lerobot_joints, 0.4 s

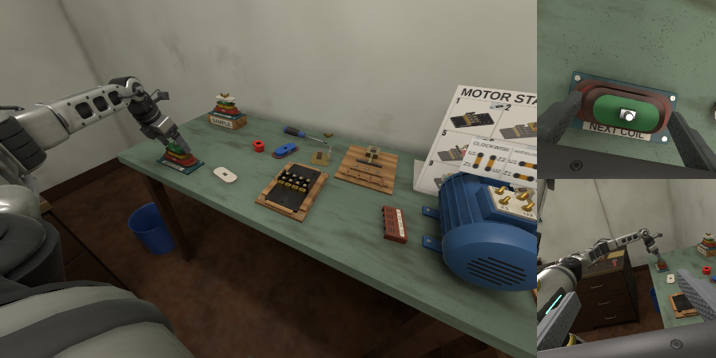R joints 50 32 5 110 -54 90 -20, 352 -154 380, -10 99 -7, 99 10 -3, 110. L joints 67 81 -65 61 -86 70 -20, 449 636 69, 37 0 -93, 3 -100 2, 98. Torso joints 327. Base. Head 33 39. Camera 112 46 411, 65 42 -63, 54 -84 0
{"right_j1.pos": 49.8, "right_j2.pos": 32.4, "right_j3.pos": 4.7, "right_j4.pos": 109.6, "right_j5.pos": -54.0, "right_j6.pos": 89.6, "right_j7.pos": -19.5, "right_grip.pos": 100, "left_j1.pos": 66.9, "left_j2.pos": 81.4, "left_j3.pos": -65.1, "left_j4.pos": 61.0, "left_j5.pos": -85.7, "left_j6.pos": 70.1, "left_j7.pos": -20.4, "left_grip.pos": 89, "t1.pos": 326.6, "forward.pos": 0.0, "left.pos": 0.0, "turn_left.pos": 0.0, "pan.pos": 32.7, "tilt.pos": 39.0}

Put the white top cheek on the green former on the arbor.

{"right_j1.pos": 49.8, "right_j2.pos": 32.4, "right_j3.pos": 4.8, "right_j4.pos": 109.6, "right_j5.pos": -54.0, "right_j6.pos": 89.6, "right_j7.pos": -19.6, "right_grip.pos": 100, "left_j1.pos": 71.0, "left_j2.pos": 83.2, "left_j3.pos": -62.9, "left_j4.pos": 68.6, "left_j5.pos": -91.3, "left_j6.pos": 75.1, "left_j7.pos": -8.1, "left_grip.pos": 89, "t1.pos": 326.6, "forward.pos": 0.0, "left.pos": 0.0, "turn_left.pos": 0.0, "pan.pos": 32.7, "tilt.pos": 38.9}
